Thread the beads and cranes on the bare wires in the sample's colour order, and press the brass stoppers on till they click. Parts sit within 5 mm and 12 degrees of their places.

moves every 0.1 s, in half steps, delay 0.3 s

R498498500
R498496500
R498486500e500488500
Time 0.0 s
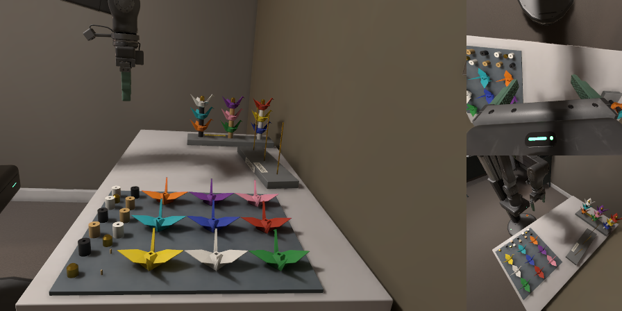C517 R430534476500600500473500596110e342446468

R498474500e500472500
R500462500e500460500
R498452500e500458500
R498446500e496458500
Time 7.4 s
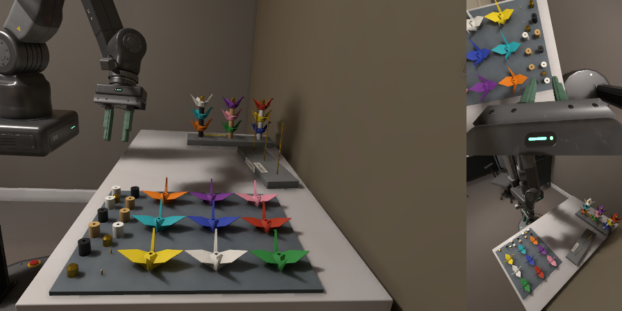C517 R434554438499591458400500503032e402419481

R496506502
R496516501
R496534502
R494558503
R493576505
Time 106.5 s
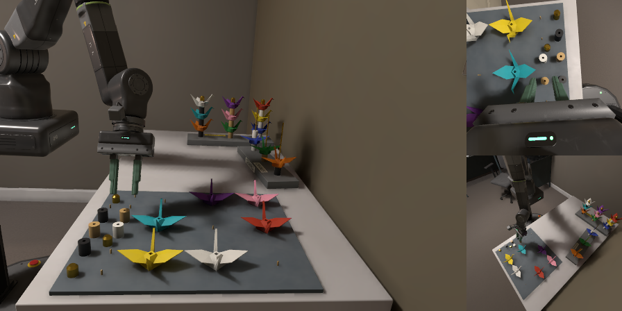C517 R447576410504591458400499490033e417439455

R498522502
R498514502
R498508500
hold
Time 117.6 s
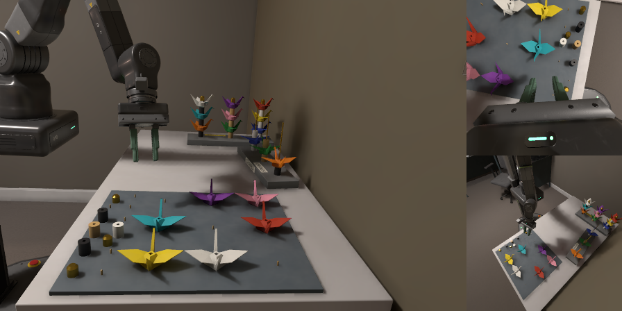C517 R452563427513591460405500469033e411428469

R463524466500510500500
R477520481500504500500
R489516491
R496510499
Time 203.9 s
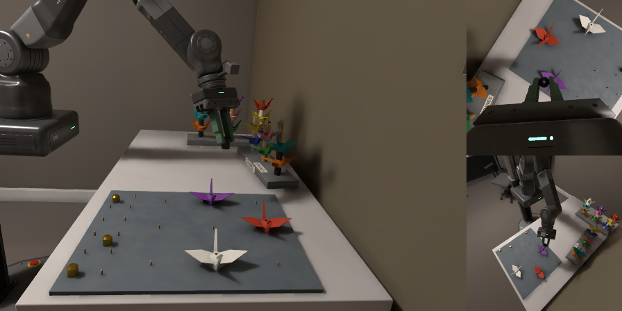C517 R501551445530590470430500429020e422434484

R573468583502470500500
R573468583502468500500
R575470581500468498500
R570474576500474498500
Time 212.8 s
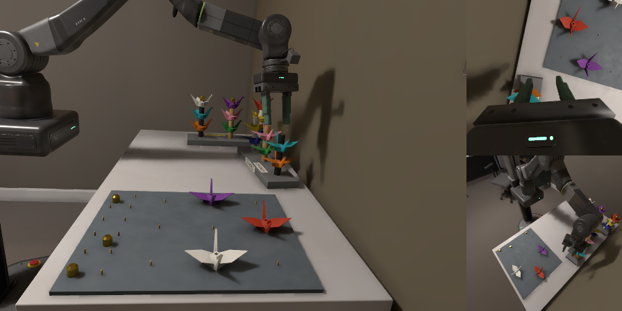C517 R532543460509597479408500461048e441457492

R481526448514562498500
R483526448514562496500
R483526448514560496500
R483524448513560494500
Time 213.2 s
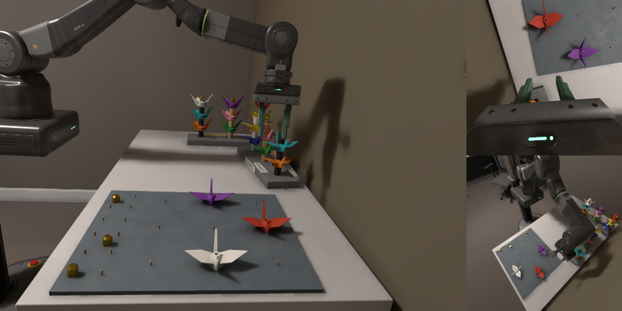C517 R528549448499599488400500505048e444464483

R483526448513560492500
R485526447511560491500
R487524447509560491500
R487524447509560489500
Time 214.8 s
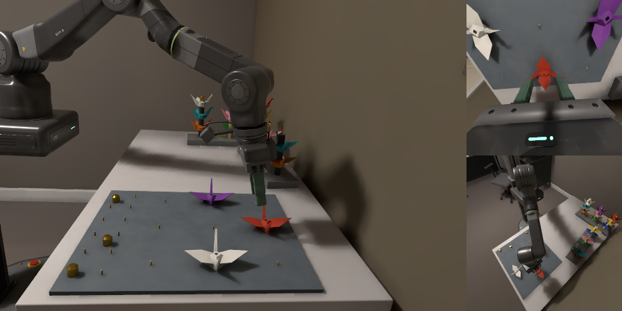C517 R519573410521598502490500600048e439471456

hold
hold
R497496504
hold
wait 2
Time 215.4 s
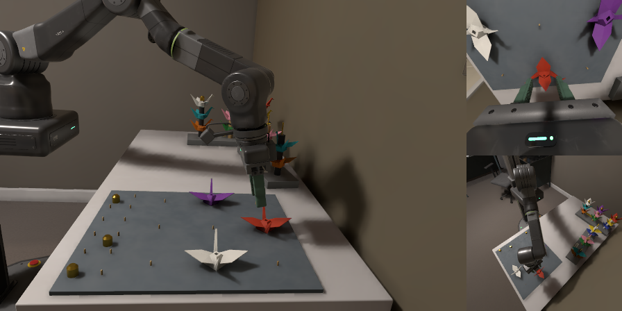C517 R519573410520598502490500600048e439472456

R500506500
R500516500
R498532498
R498542498
R498544500
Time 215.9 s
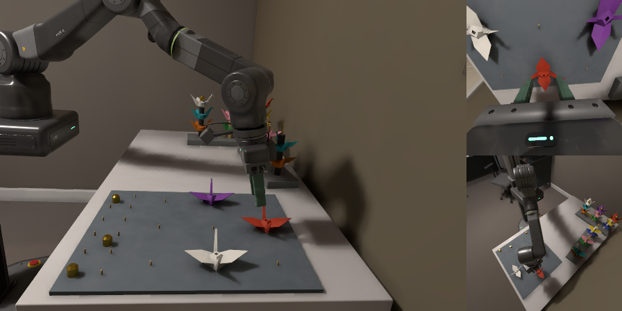C517 R519573410520598502490500600048e440472456

R500538500
R498530502
R498522502
R498514502
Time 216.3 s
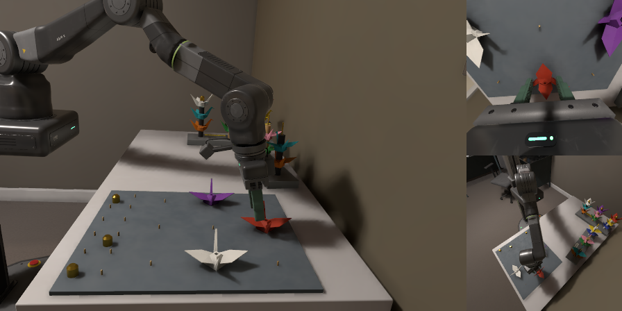C517 R519582410520598502490500600048e441477455

R498508502
hold
hold
R498498500500500500488
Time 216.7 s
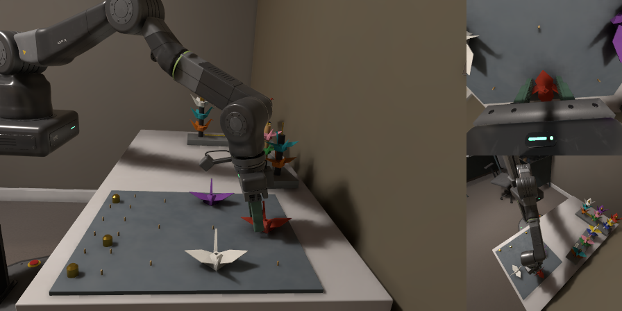C517 R519588410520598502490500600048e442481454

hold
hold
R498496502
hold
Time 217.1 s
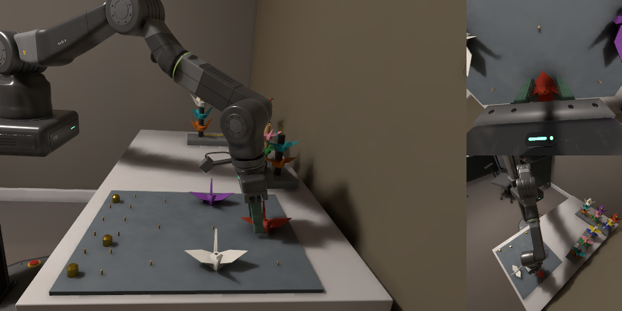C517 R519588410520598502490500600048e442481454

hold
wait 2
R498486502
R496472502
R498450512
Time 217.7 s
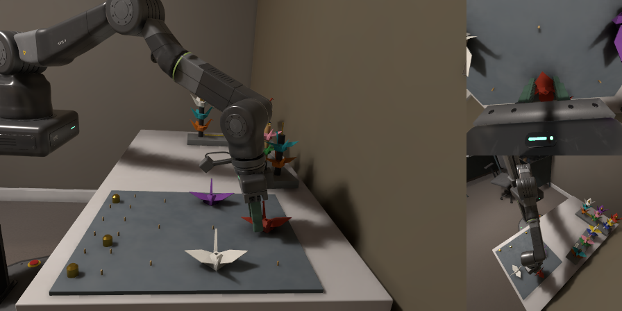C517 R519588410520598502490500600036e442481454

R498436529
R499428555
R498432579500498500500
R500440593
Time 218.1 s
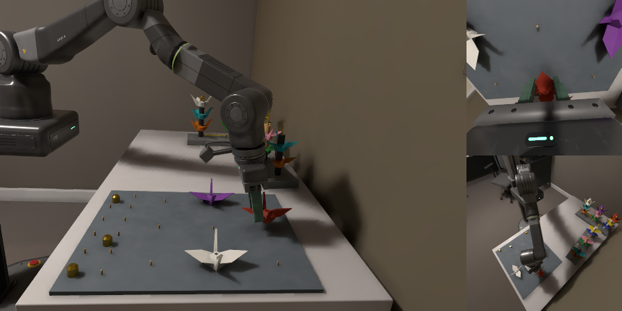C517 R519581411520598502490500600036e441477455

R501448599500498500500
R499454603500496500500
R499456603500496500500
R499456603500496500500
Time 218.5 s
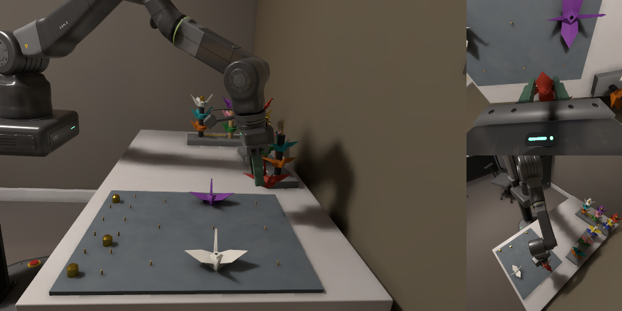C517 R519568428521598502489500599036e439463465

R499456603500496500500
R499456603
R499456603500498500500
R499456603500496500500
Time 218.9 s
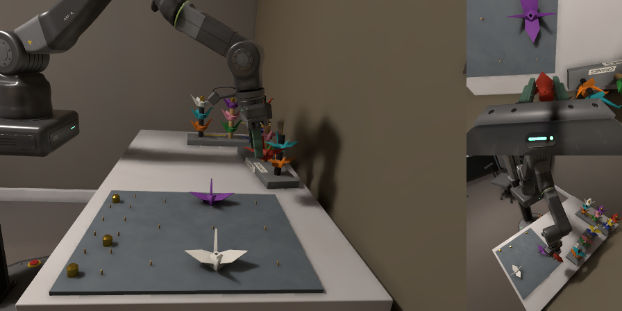C517 R520558450521598503487500599036e436452477

R499458603
R499458603500496500500
R499458603
R499460603502496500500
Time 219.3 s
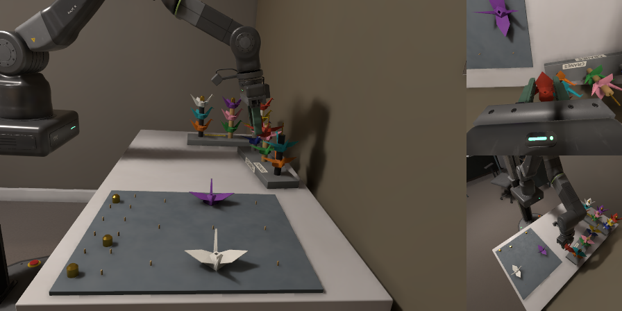C517 R520549472521598503484501599036e432444490

R502464605
R502472607500496500500
R500480609
R498488609500496500500
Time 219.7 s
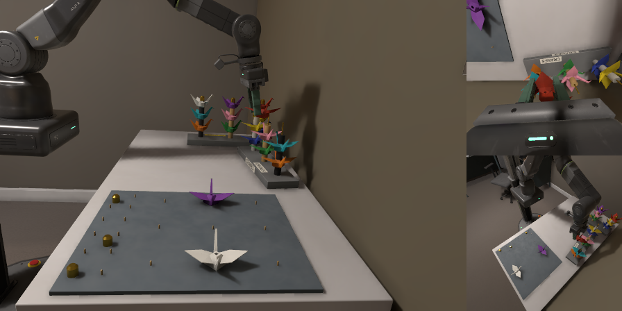C517 R520541494521598503482500598036e428439501

R500494609502496500500
R500498609
R500502605500498500500
R498502593500496500500
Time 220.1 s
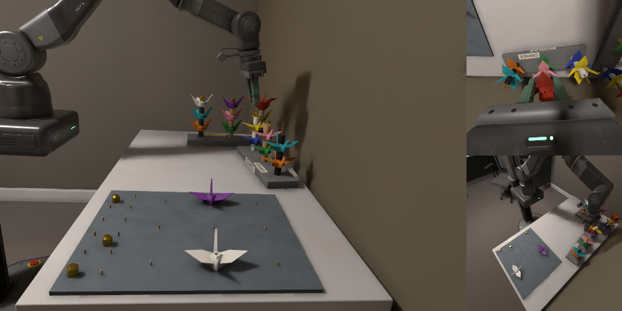C517 R521537518520598504479501598036e425438512

R498504577
R499508555
R499510536
R498508518
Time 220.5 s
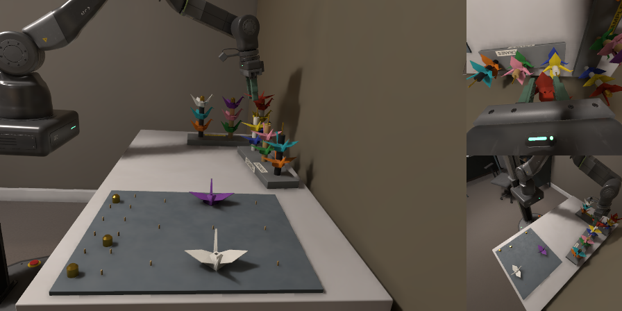C517 R521538540520598504477501597036e425441523

R499506508
hold
R498500498
hold
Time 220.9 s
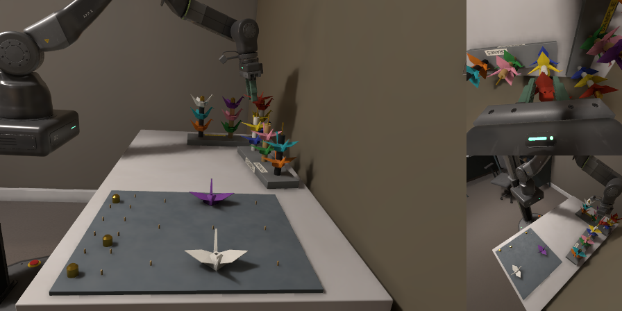C517 R521540547520598504477500597036e426444528

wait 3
R498498496
R497498494
hold
hold
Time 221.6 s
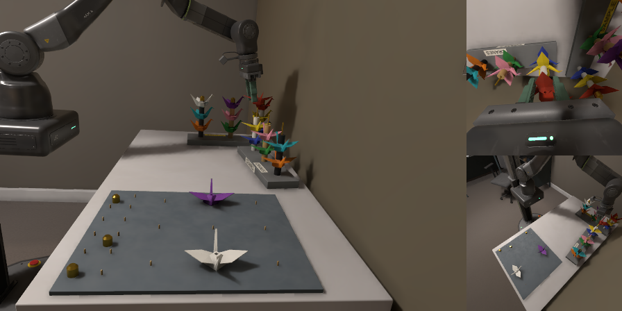C517 R521540547520598504477500597036e426444528

hold
R500504498
R502510498
R502512498
R500512498
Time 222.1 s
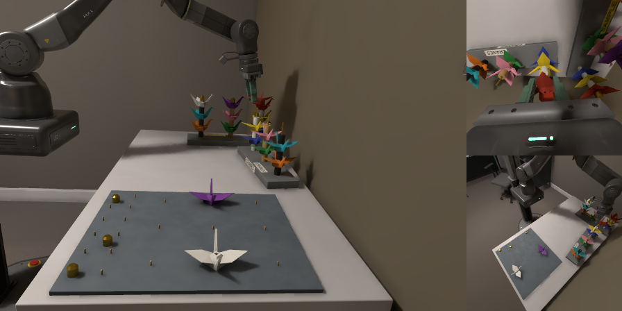C517 R521540546520598504477500597036e426444528

R498512498
R498514498
R498520500
R498528498
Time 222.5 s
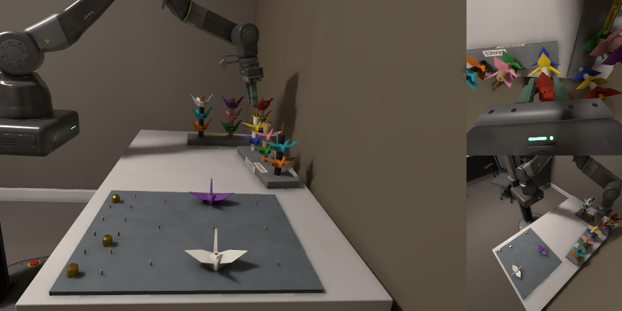C517 R521544546520598504477500597036e427446528

R498530498
R498524498
R498516500
R498508500
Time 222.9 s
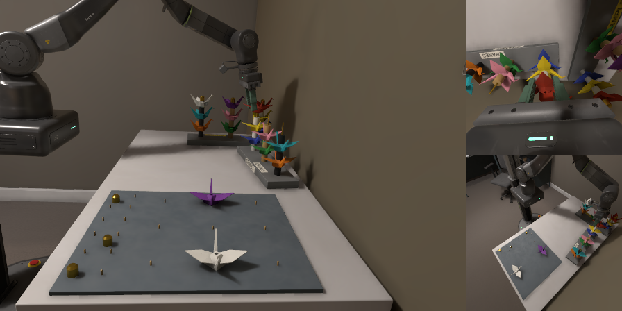C517 R521549546520598504477500597036e429448529

R500504498
hold
R498498498
hold
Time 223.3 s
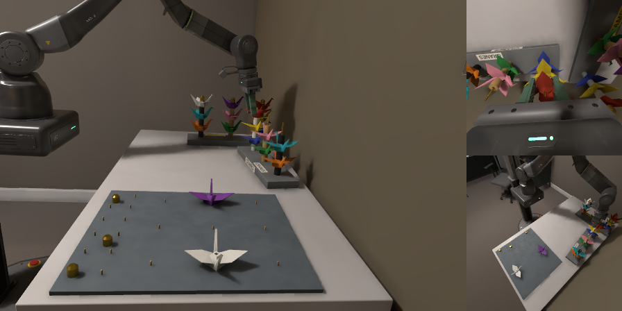C517 R521552547520598504477500597036e430449529

hold
hold
R498498498500500500512
hold
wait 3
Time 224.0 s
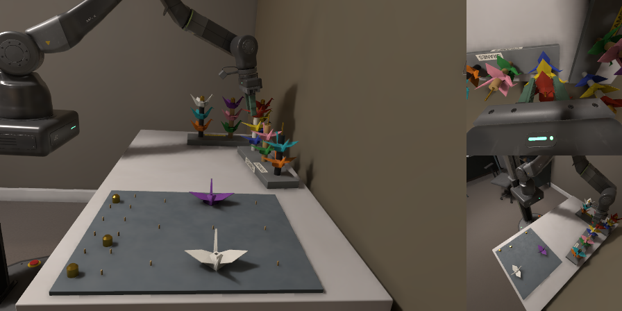C517 R521552546520598504477500597036e430450529

hold
R498492498
R498482498
R498462498
R497440494
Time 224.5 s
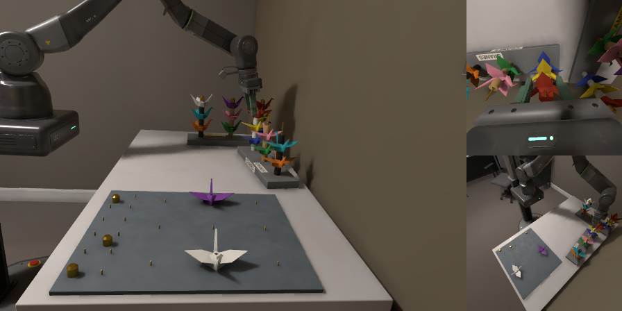C517 R521552546520598504477500597048e430449529

R491436477
R483454448
R476480420500502500500
R469504403500504500500
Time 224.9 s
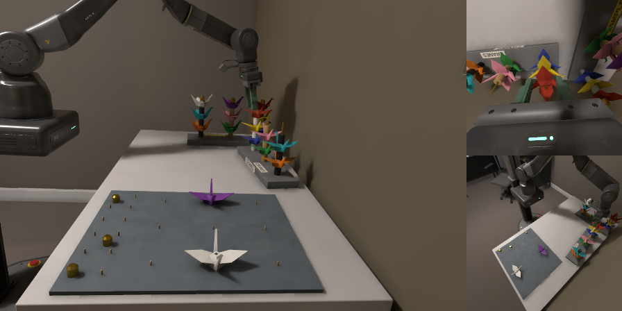C517 R521545546520598504477500597048e428446528

R465520398500504500500
R464528396500504500500
R466528395500504500500
R466530395500504500500
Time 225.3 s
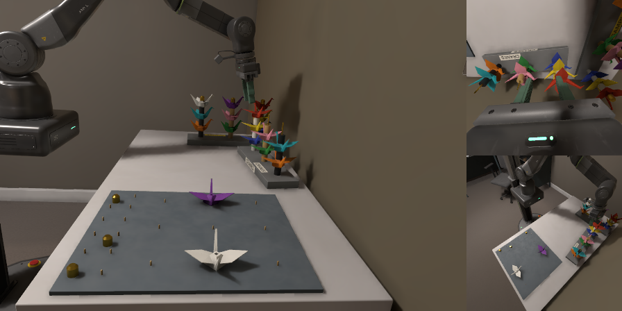C517 R517540531520598504479500598048e424438520

R466530395500504500500
R465530398500504500500
R465530398500504500500
R465530398500504500500
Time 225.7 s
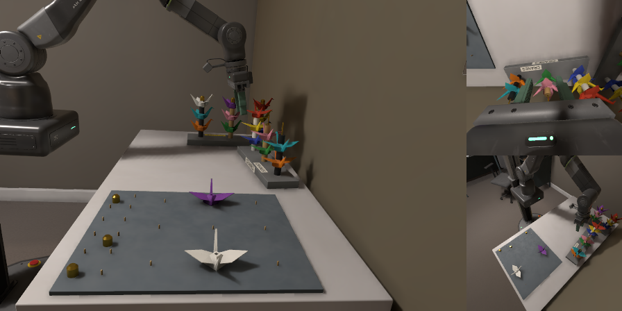C517 R510546509521598504481500598048e422434510

R467532397498504500500
R467530397498504500500
R465530398500504500500
R465530398500506500500
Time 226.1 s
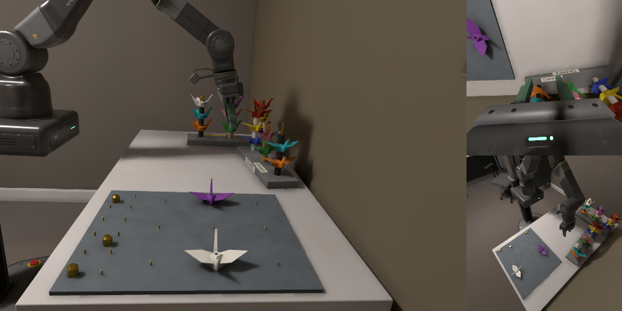C517 R502553487521598504484499599048e423434498

R467532397
R467532397498504500500
R468532405500504500500
R474534421500504500500
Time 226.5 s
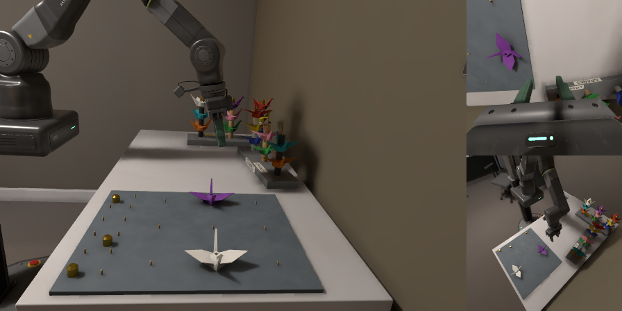C517 R495560464521598503487500599048e424435486

R480532442
R485528464
R491520481
R495514493
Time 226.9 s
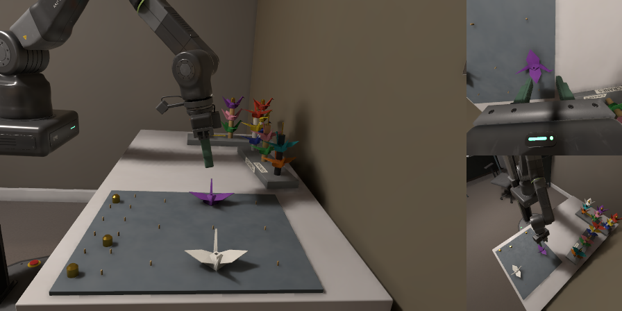C517 R489568444521598503490499600048e425439474

R498506498
hold
R498498502
hold
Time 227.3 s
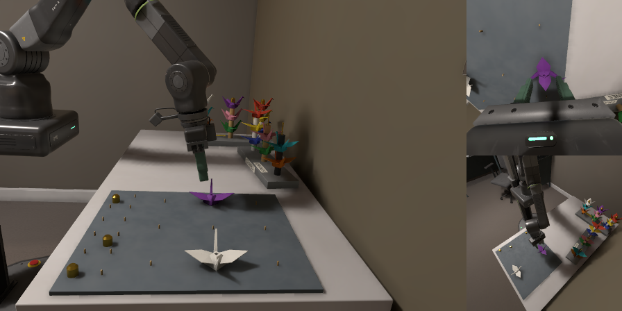C517 R487573438521598502490500600048e427443470

hold
hold
R498498502
R499498504
hold
R499498504
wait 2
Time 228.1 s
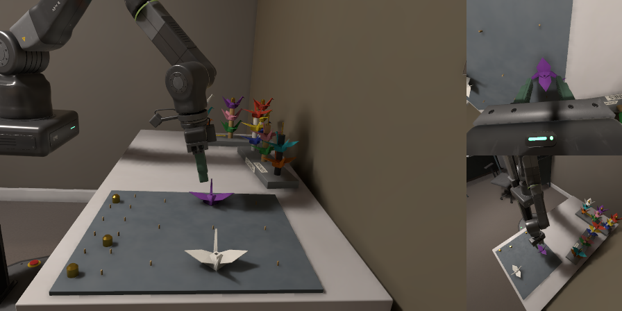C517 R487573438521598502490500600048e427443470

R498506500
R498514500
R498530498
R500542498
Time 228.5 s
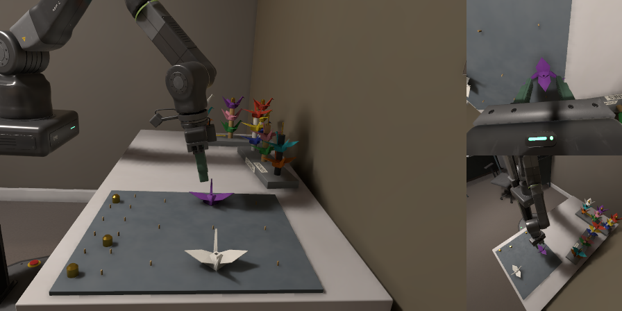C517 R487573439521598502490500600048e427443470

R500544500
R498538502
R498528502
R498522500
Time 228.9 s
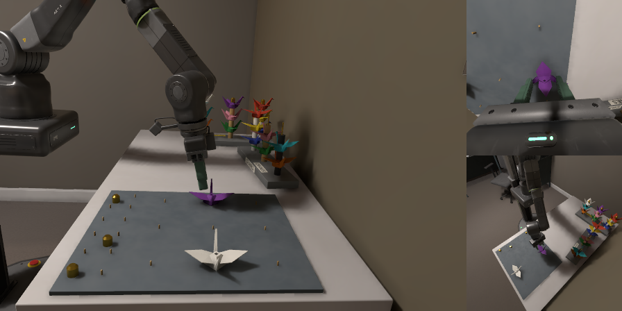C517 R487580438520598502490500600048e430447469

R498512500
R498508502
R498502502
hold
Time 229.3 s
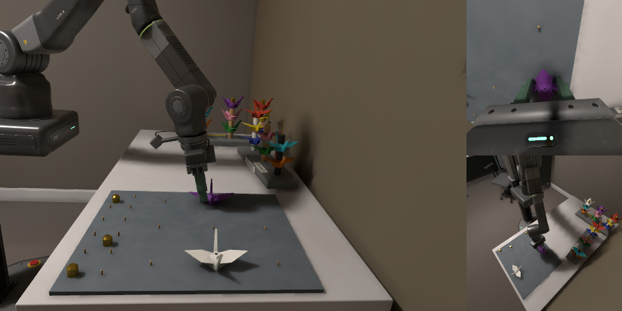C517 R488587438521598502490500600048e433452468

R498498500500500500488
hold
hold
R498496502
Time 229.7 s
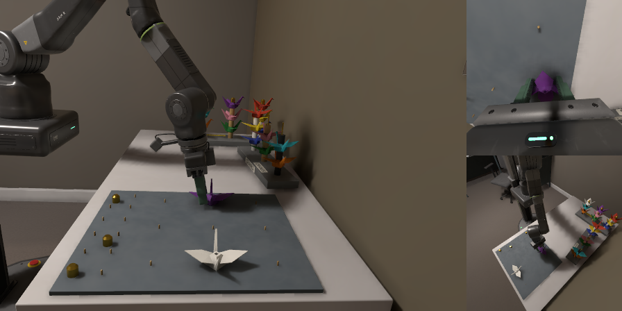C517 R488588438521598502490500600048e434453468

hold
hold
hold
hold
